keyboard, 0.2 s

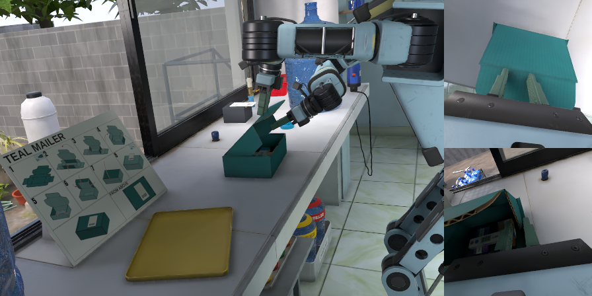R 142 416 1454, -83 45 31, 38 5 92, 22. L 94 325 1331, -24 97 7, 36 2 93, 38. Base. Camera 524, -4 31 95, 99 11 0

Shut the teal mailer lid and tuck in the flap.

R> d25 r19 s1 i1 q2 l2 z2 L> d2 f4 w2
